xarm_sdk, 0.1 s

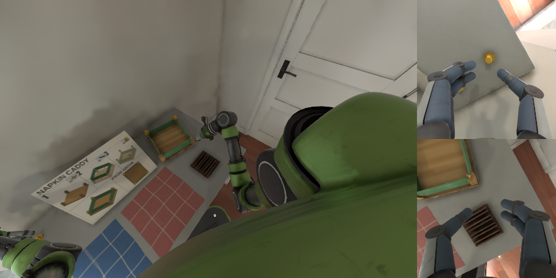R 495 -235 980, 38 1 -93, -4 -100 -2, 50, tips 0 -34 146, 12 33 147, -12 33 147. L 483 717 877, -3 -7 -100, 34 94 -7, 37, tips 0 28 146, 12 -26 146, -12 -27 147. Base. Camera 94 -32 1657, 47 -27 -84, -50 -87 0
right.set_servo_cartesian([495.1, -235.1, 980.3, -178.5, -22.2, -2.8])
right.set_gripper_position(339)
right.move_thumb(0.0, -34.3, 145.7)
right.move_index(11.5, 33.1, 146.5)
right.move_middle(-11.5, 33.1, 146.5)
left.set_servo_cartesian([483.4, 717.3, 877.0, -175.9, -0.1, 159.9])
left.set_gripper_position(251)
left.move_thumb(0.0, 27.7, 145.6)
left.move_index(11.5, -26.5, 146.2)
left.move_middle(-11.5, -26.7, 146.6)
base.move(0.0, 0.0, 0.0)

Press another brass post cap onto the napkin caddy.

right.set_servo_cartesian([490.8, -235.5, 982.9, -178.5, -22.1, -2.8])
right.set_gripper_position(340)
right.move_thumb(0.0, -34.6, 145.7)
right.move_index(11.5, 33.1, 146.1)
right.move_middle(-11.5, 33.1, 146.1)
left.set_servo_cartesian([486.7, 722.8, 856.3, -176.7, -0.1, 159.7])
left.set_gripper_position(252)
left.move_thumb(0.0, 27.9, 145.6)
left.move_index(11.5, -26.6, 146.2)
left.move_middle(-11.5, -27.1, 146.6)
